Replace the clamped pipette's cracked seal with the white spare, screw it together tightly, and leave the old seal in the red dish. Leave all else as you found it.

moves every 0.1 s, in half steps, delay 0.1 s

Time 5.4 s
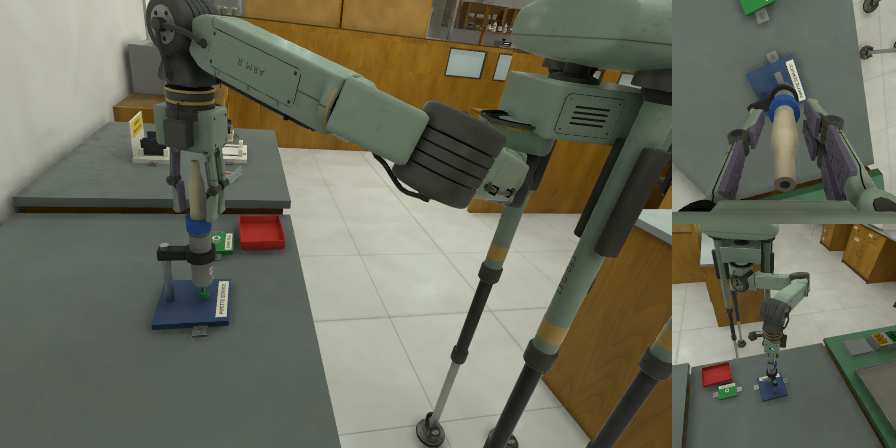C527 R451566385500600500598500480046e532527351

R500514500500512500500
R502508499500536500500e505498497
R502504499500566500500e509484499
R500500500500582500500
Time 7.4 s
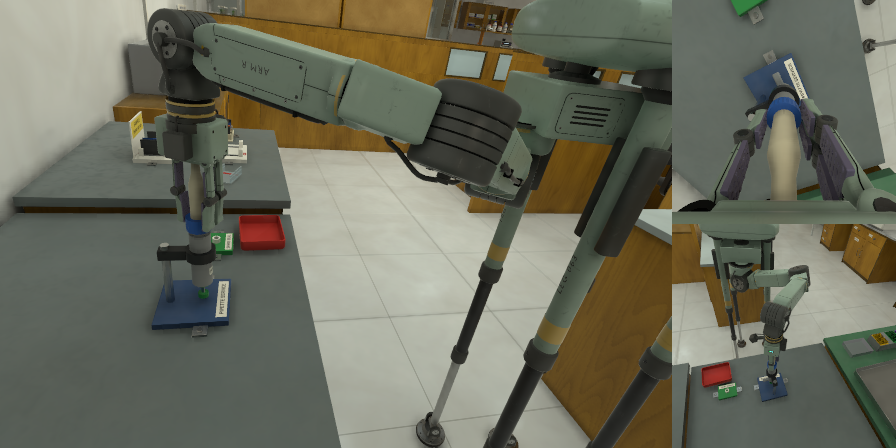C527 R451569385500600500599500486037e534520352

R498500501500388500500e501496502
R498500501500388500500
R498500501500388500500e499504498
R498500501500386500500
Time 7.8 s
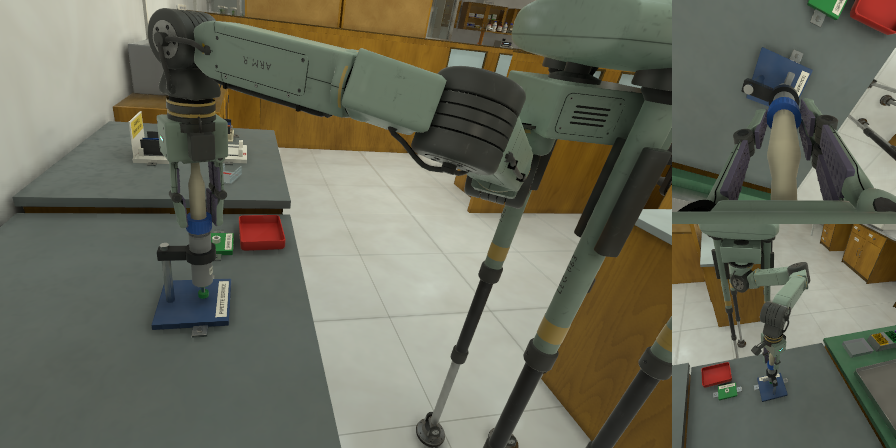C527 R451569385500600500576500565037e535517353

R498500501500388500500e501498502
R498500501501386502500e498510497
R497500499501390502500
R497500499500386500500e500500500
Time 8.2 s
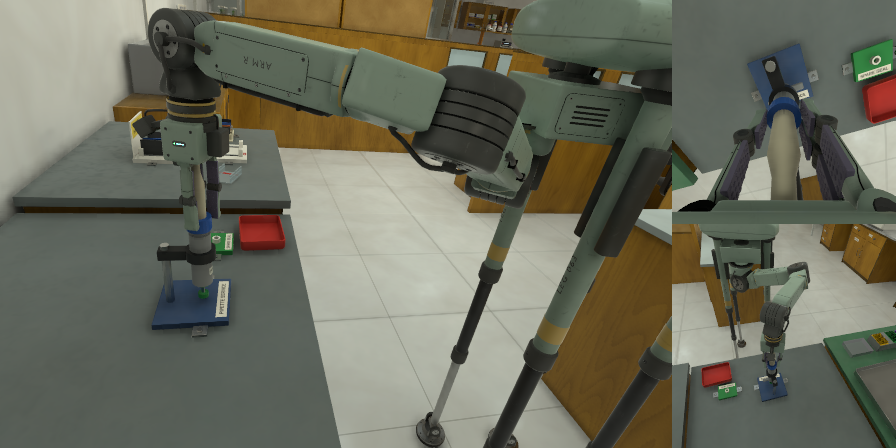C527 R451569385500600500503500600037e535518353

R497500499500386500500e499504498
R497500499500386500500
R497500499500388500500e500502500
R499500498500388500500e499506498
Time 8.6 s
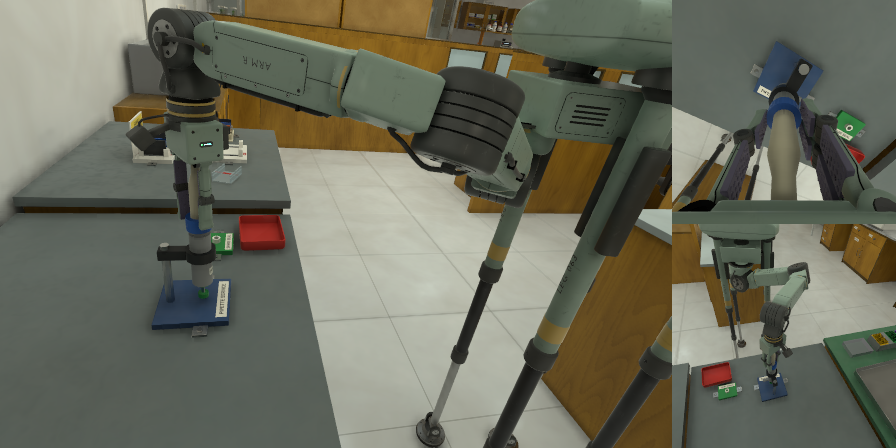C527 R451569385500600500427500569037e535517353

R499500498500386500500e503498501
R499500498500388500500e497504499
R499500498500390500500
R499500498500386500500
